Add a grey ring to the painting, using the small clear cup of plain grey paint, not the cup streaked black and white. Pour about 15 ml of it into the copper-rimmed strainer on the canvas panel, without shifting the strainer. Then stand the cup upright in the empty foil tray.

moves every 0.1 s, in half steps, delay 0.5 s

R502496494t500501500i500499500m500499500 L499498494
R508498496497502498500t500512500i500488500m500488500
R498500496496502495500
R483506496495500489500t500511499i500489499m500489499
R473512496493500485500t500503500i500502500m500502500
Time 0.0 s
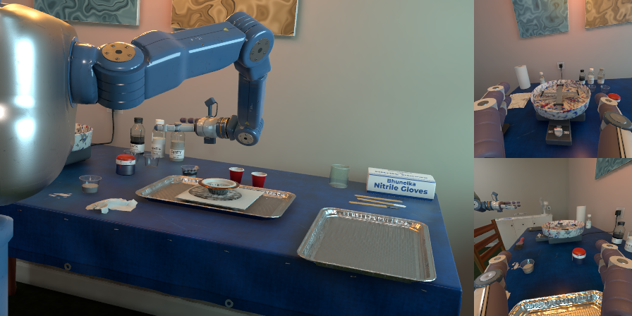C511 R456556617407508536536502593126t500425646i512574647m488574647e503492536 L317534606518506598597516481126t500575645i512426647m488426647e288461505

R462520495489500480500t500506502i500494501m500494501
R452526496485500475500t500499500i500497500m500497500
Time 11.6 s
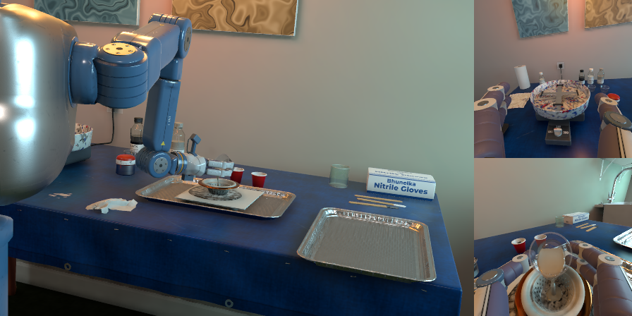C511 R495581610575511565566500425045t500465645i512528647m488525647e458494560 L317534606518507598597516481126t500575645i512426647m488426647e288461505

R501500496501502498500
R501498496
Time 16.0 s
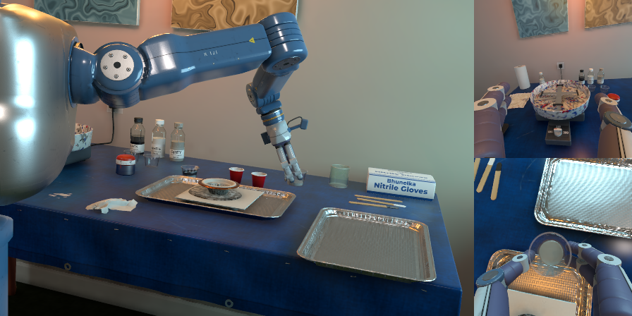C511 R547577585543590493485499401045t500464646i512527647m488525646e521495509 L317534606518507598597516481126t500575645i512426647m488426647e288461505

R552504456500536500500
R554506457500534500500
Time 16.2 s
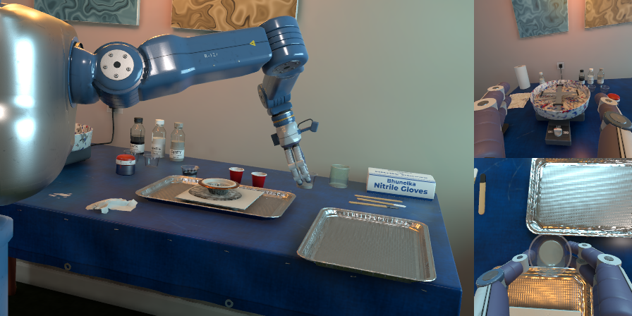C511 R553578581540591488472499404045t500464646i512527647m488525646e521497508 L317534606518507598597516481126t500575645i512426647m488426647e288461505

R554512457500532500500
R554520457501528498500
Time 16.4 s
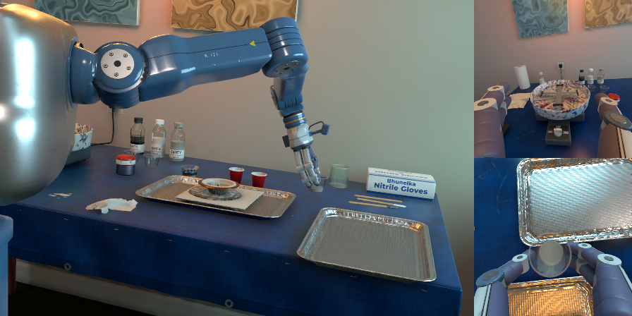C511 R559579578538591482459499409045t500464646i512527647m488525646e521497510 L317534606518507598597516481126t500575645i512426647m488426647e288461505

R546528461501516498500
R536534466500506500500
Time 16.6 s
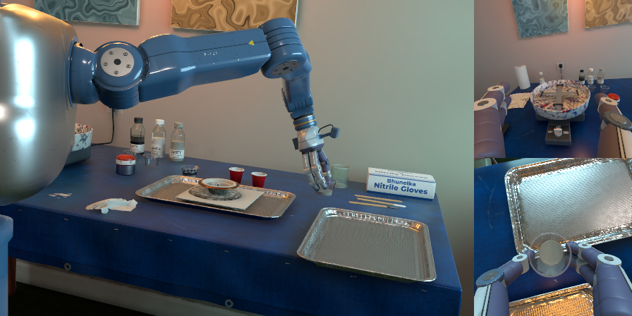C511 R565580575535591478447499415045t500464646i512527647m488525646e520497513 L317534606518507598597516481126t500575645i512426647m488426647e288461505

R521536473
R509536480
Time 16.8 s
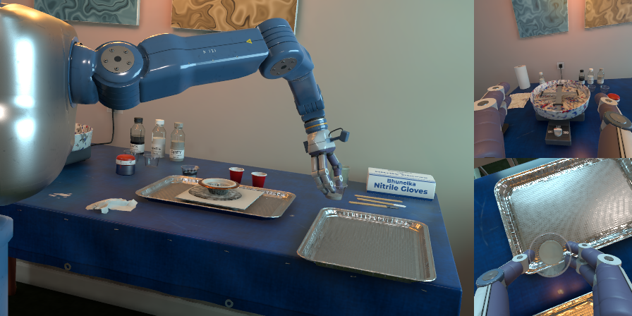C511 R571582572532591474438499422045t500464646i512527647m488525646e518498516 L317534606518507598597516481126t500575645i512426647m488426647e288461505

R501530484
R496522485
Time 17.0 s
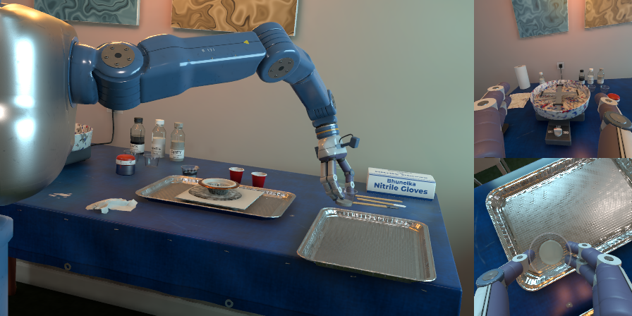C511 R577586569530591472432499426045t500464646i512527647m488525646e517500520 L317534606518507598597516481126t500575645i512426647m488426647e288461505

R494512488
R494504488
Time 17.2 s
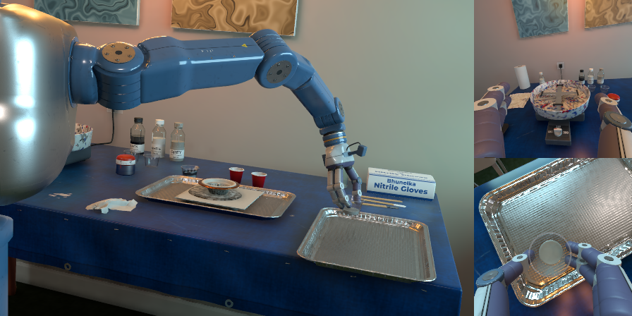C511 R580590567529591471432499427045t500464646i512527647m488525646e516504523 L317534606518507598597516481126t500575645i512426647m488426647e288461505

hold
hold
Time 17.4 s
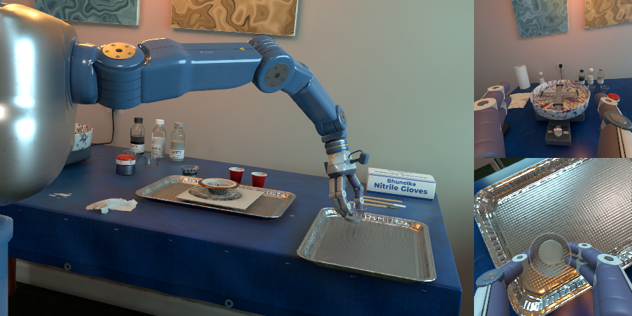C511 R581595567530591471432499427045t500464646i512527647m488525646e515506525 L317534606518507598597516481126t500575645i512426647m488426647e288461505

hold
hold
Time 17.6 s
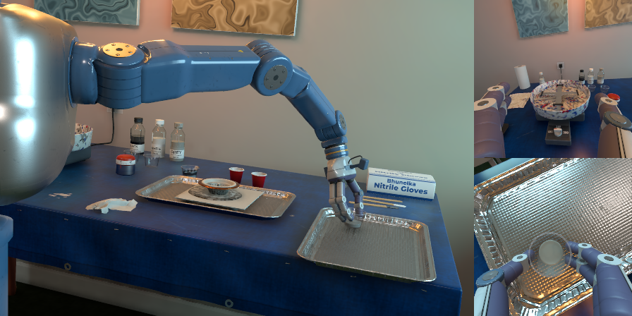C511 R581597567530591471432499427045t500464646i512527647m488525646e515507526 L317534606518507598597516481126t500575645i512426647m488426647e288461505

hold
hold
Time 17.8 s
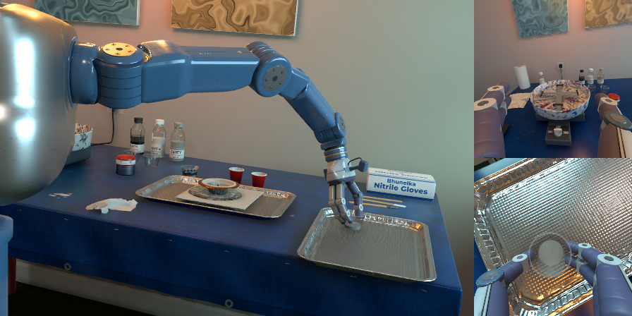C511 R580597567530591472432499427045t500464646i512527647m488525646e515508527 L317534606518507598597516481126t500575645i512426647m488426647e288461505

Rt500503500i500497500m500499500
R495494487t500501500i500499500m500500501
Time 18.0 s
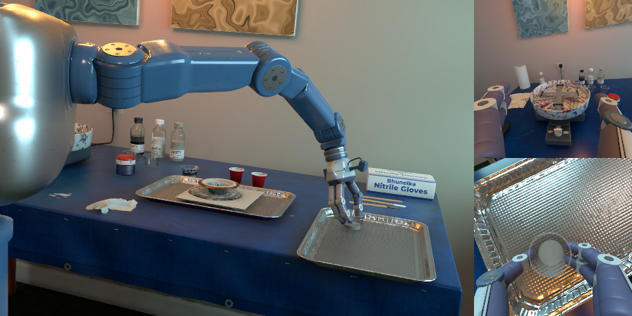C511 R581598567530591472432499427045t500464646i512527647m488525646e515508526 L317534606518507598597516481126t500575645i512426647m488426647e288461505

Rt500498500i500502500m500502500
Rt500496500i500504500m500504500
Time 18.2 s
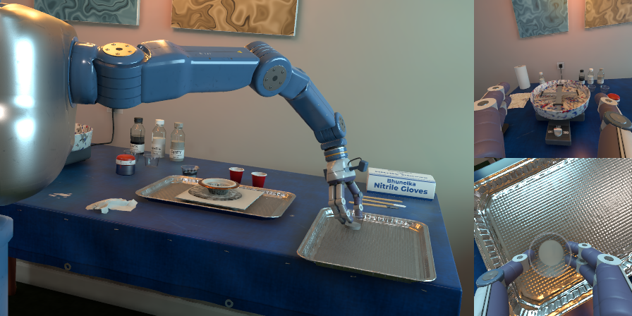C511 R580598567530591472432499427045t500464646i512527647m488525646e515508526 L317534606518507598597516481126t500575645i512426647m488426647e288461505

Rt500489500i500514500m500516500
Rt500481500i500522500m500523500
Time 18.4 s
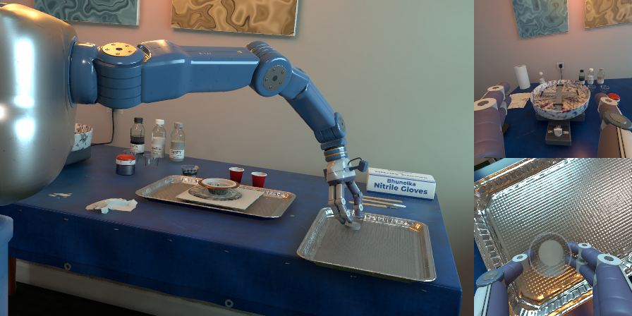C511 R581598567530591472432499427045t500464646i512527647m488525646e515508526 L317534606518507598597516481126t500575645i512426647m488426647e288461505

Rt500488500i500518500
Rt500495499i500511499
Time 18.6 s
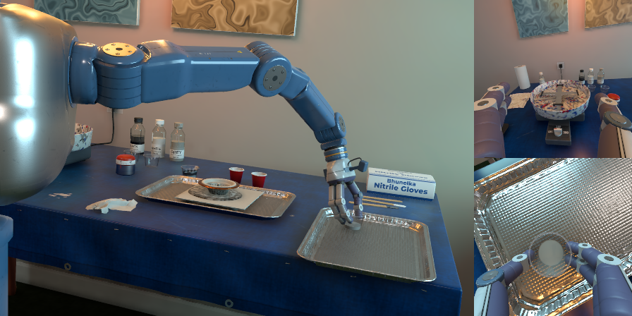C511 R580598567530591472432499427047t500463646i512528647m488526647e515508526 L317534606518507598597516481126t500575645i512426647m488426647e288461505

Rt500501499
Rm500502500
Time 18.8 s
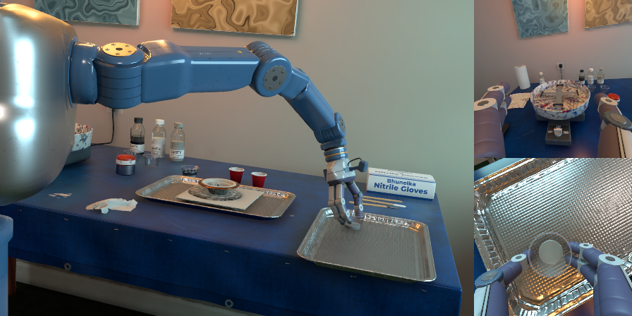C511 R580598567530591472432499427054t500459646i512532647m488530647e515508526 L317534606518507598597516481126t500575645i512426647m488426647e288461505

Rt500501500
hold
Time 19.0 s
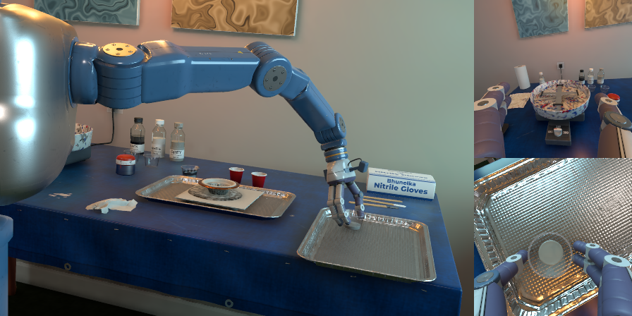C511 R581598567530591472432499427081t500448646i512546647m488545647e515508526 L317534606518507598597516481126t500575645i512426647m488426647e288461505

hold
hold
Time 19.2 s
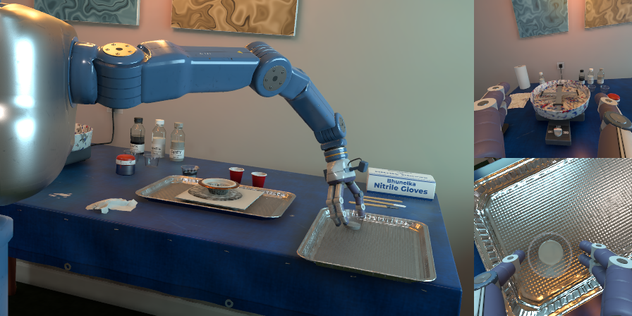C511 R580598567530591472432499427084t500448645i512549647m488549647e515508526 L317534606518507598597516481126t500575645i512426647m488426647e288461505

hold
R494488488
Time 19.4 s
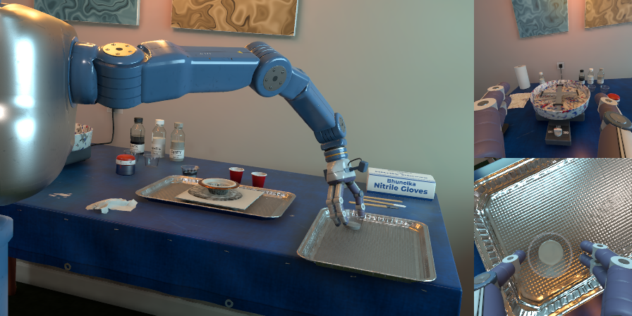C511 R581598567530591472432499427084t500449645i512550646m488549647e515508526 L317534606518507598597516481126t500575645i512426647m488426647e288461505

R491480492
R487470494
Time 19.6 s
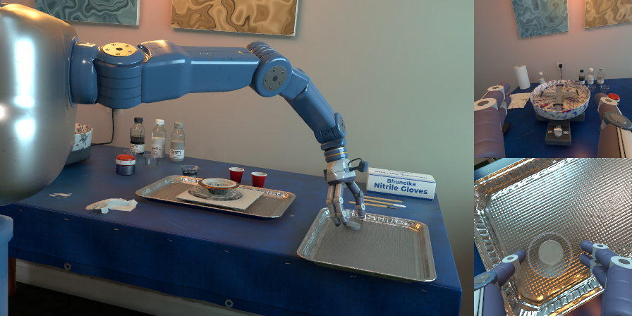C511 R580598567530591472432499427084t500449645i512550646m488549647e515508526 L317534606518507598597516481126t500575645i512426647m488426647e288461505

R485462497
R483454496
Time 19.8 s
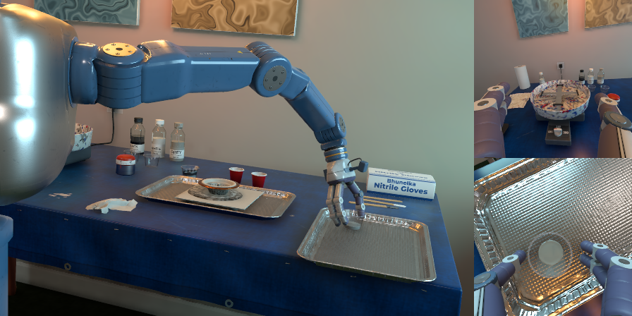C511 R581598567530591472432499427084t500449645i512550646m488549647e515508526 L317534606518507598597516481126t500575645i512426647m488426647e288461505

R481446499
R477440501
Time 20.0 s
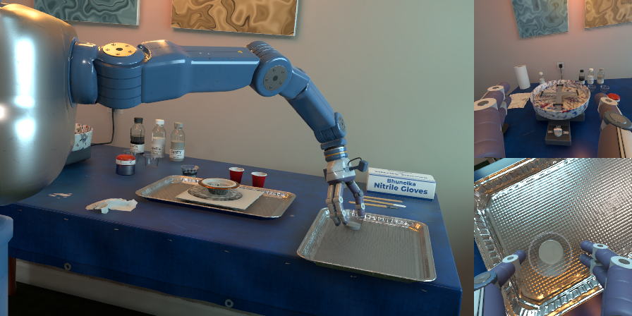C511 R580597567530591472432499427084t500449645i512550646m488549647e515507526 L317534606518507598597516481126t500575645i512426647m488426647e288461505

R477440501
R481446499
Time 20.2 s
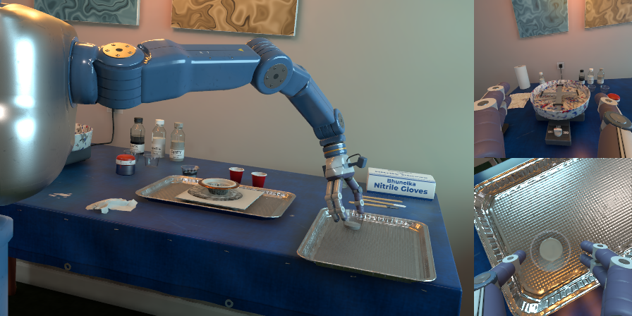C511 R579594568530591472432499427084t500449645i512550646m488549647e515505525 L317534606518507598597516481126t500575645i512426647m488426647e288461505

R485458497
R487470494
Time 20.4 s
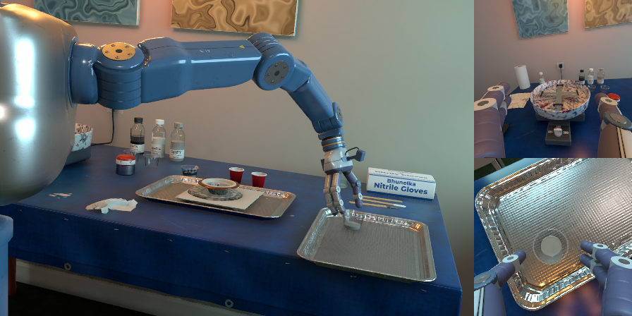C511 R578589569530591472432499427084t500449645i512550646m488549647e516502523 L317534606518507598597516481126t500575645i512426647m488426647e288461505

R491482489498502499500
hold
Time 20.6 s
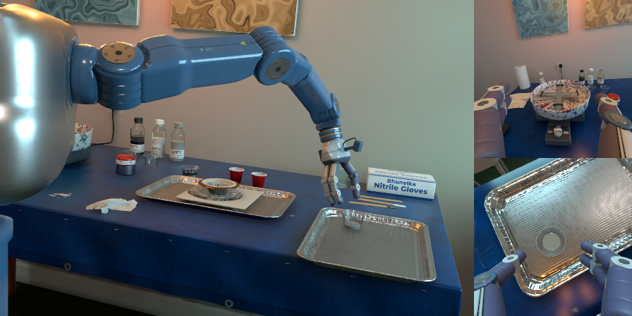C511 R576583571530591472432499426084t500449645i512550646m488549647e516499522 L317534606518507598597516481126t500575645i512426647m488426647e288461505

hold
hold
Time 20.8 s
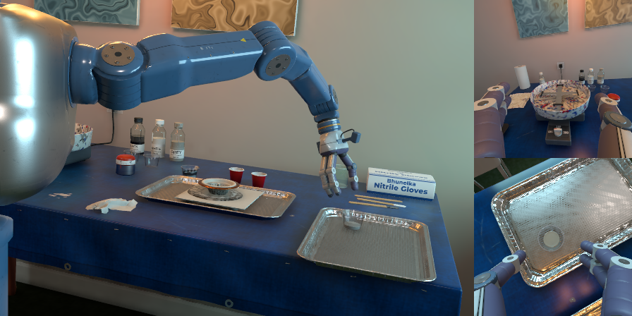C511 R574579573530591472432500426084t500449645i512550646m488549647e516497521 L317534606518507598597516481126t500575645i512426647m488426647e288461505

hold
hold
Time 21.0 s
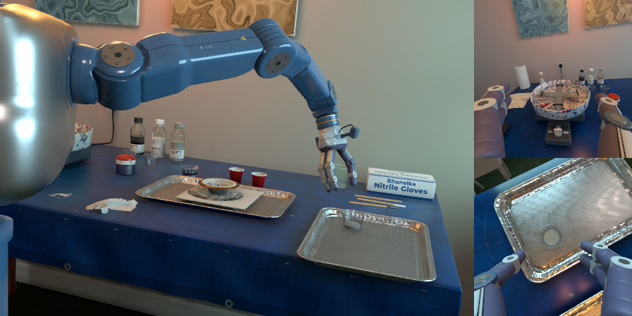C511 R574577573530591471432499427084t500449645i512550646m488549647e515497521 L317534606518507598597516481126t500575645i512426647m488426647e288461505

R496494485
hold
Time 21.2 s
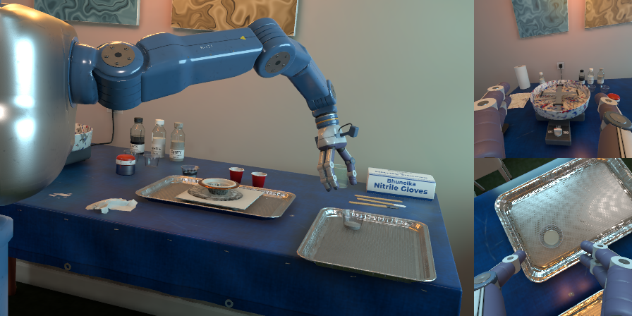C511 R574577573530591471432499427084t500449645i512550646m488549647e515497522 L317534606518507598597516481126t500575645i512426647m488426647e288461505

hold
R495494487
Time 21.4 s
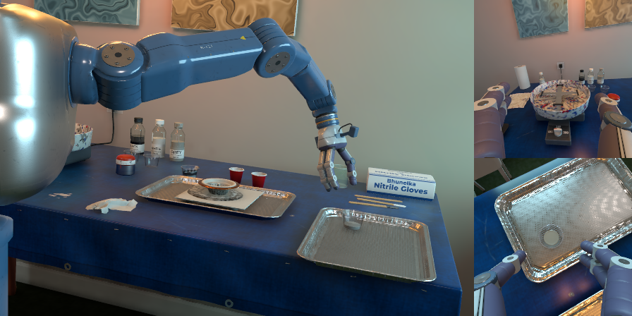C511 R574577573530591471432499427084t500449645i512550646m488549647e515497522 L317534606518507598597516481126t500575645i512426647m488426647e288461505

hold
R496494485
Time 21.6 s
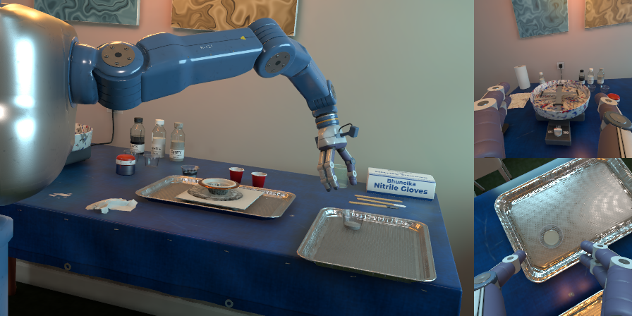C511 R574577573530591471432499427084t500449645i512550646m488549647e515497522 L317534606518507598597516481126t500575645i512426647m488426647e288461505

hold
hold
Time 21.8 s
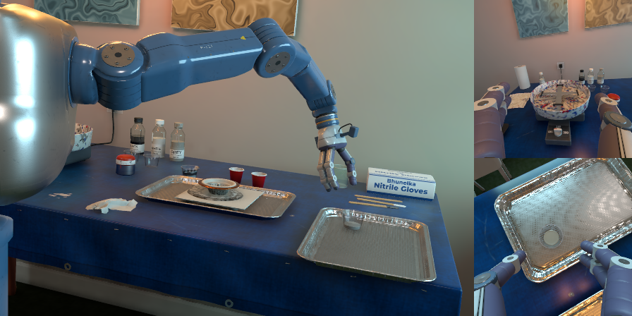C511 R574577573530591471432499427084t500449645i512550646m488549647e515497521 L317534606518507598597516481126t500575645i512426647m488426647e288461505

hold
hold
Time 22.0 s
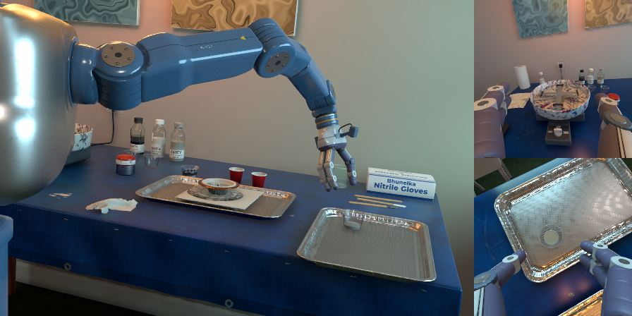C511 R573577573530591471432499427084t500449645i512550646m488549647e515497522 L317534606518507598597516481126t500575645i512426647m488426647e288461505

hold
hold
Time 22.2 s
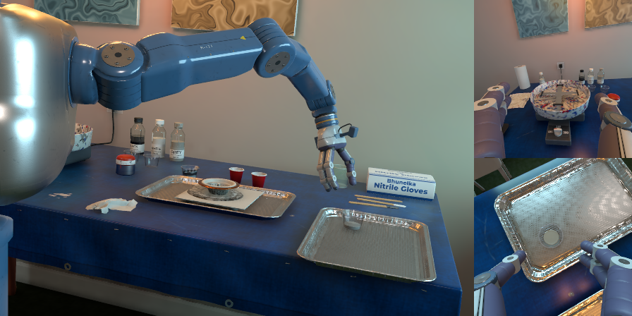C511 R573577573530591471432499427084t500449645i512550646m488549647e515497521 L317534606518507598597516481126t500575645i512426647m488426647e288461505

hold
hold
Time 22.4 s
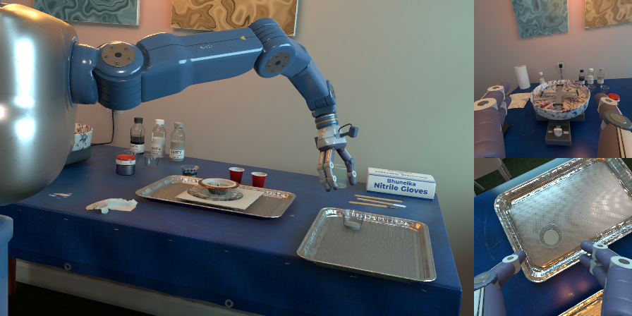C511 R573577573530591471432499427084t500449645i512550646m488549647e515497521 L317534606518507598597516481126t500575645i512426647m488426647e288461505

hold
hold
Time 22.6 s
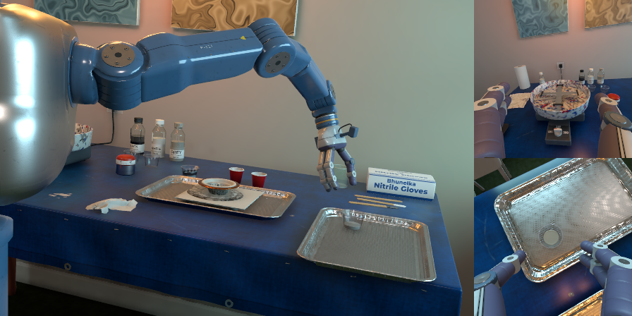C511 R573577573530591471432499427084t500449645i512550646m488549647e515497521 L317534606518507598597516481126t500575645i512426647m488426647e288461505

hold
hold
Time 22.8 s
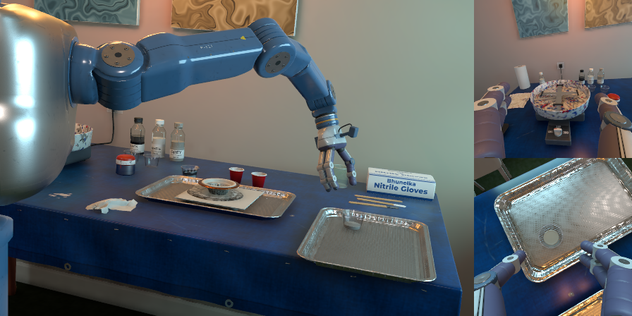C511 R573577573530591471432499427084t500449645i512550646m488549647e515497521 L317534606518507598597516481126t500575645i512426647m488426647e288461505

hold
hold
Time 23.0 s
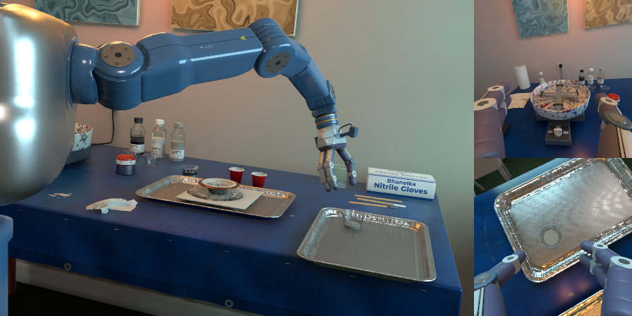C511 R573577573530591471432499427084t500449645i512550646m488549647e515497521 L317534606518507598597516481126t500575645i512426647m488426647e288461505

done
